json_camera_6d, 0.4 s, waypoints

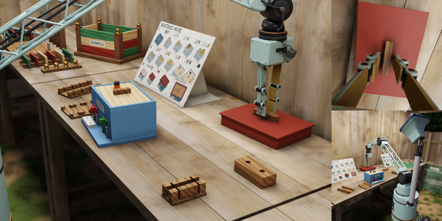R 344 -11 1522, 0 93 36, -81 22 -55, 36. Base. Camera 634, 0 -93 -37
{"arm": {"position": [0.344, -0.011, 1.522], "rotation": [0.592, 0.292, -0.751, -0.806, 0.216, -0.552], "gripper": 0.036}, "base": [0.000, 0.000, 0.000]}

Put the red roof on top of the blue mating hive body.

{"arm": {"position": [0.344, 0.000, 1.526], "rotation": [0.592, 0.291, -0.751, -0.806, 0.219, -0.550], "gripper": 0.036}, "base": [0.000, 0.000, 0.000]}
